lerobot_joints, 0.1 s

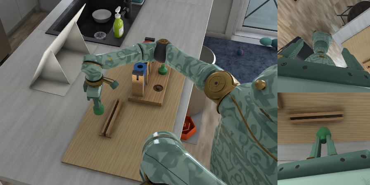R joints 54 79 -44 88 -136 117 -5, 413 -546 1039, 0 0 -100, 47 88 0, 16. L joints 135 15 -101 81 -93 119 -156, 435 49 1297, 0 0 -100, 0 -100 0, 110. Torso joints 381. Base. Camera 599 312 1983, -28 -64 -71, -92 40 0
{"right_j1.pos": 53.8, "right_j2.pos": 79.4, "right_j3.pos": -43.8, "right_j4.pos": 88.2, "right_j5.pos": -136.4, "right_j6.pos": 116.9, "right_j7.pos": -5.2, "right_grip.pos": 15, "left_j1.pos": 134.9, "left_j2.pos": 15.2, "left_j3.pos": -100.8, "left_j4.pos": 81.1, "left_j5.pos": -92.7, "left_j6.pos": 119.3, "left_j7.pos": -155.9, "left_grip.pos": 100, "t1.pos": 380.7, "forward.pos": 0.0, "left.pos": 0.0, "turn_left.pos": 0.0}

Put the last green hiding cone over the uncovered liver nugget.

{"right_j1.pos": 50.4, "right_j2.pos": 90.4, "right_j3.pos": -42.3, "right_j4.pos": 95.7, "right_j5.pos": -126.8, "right_j6.pos": 114.3, "right_j7.pos": -4.0, "right_grip.pos": 0, "left_j1.pos": 135.0, "left_j2.pos": 15.2, "left_j3.pos": -100.8, "left_j4.pos": 81.2, "left_j5.pos": -92.7, "left_j6.pos": 119.2, "left_j7.pos": -155.8, "left_grip.pos": 100, "t1.pos": 380.7, "forward.pos": 0.2, "left.pos": 0.1, "turn_left.pos": 0.0}
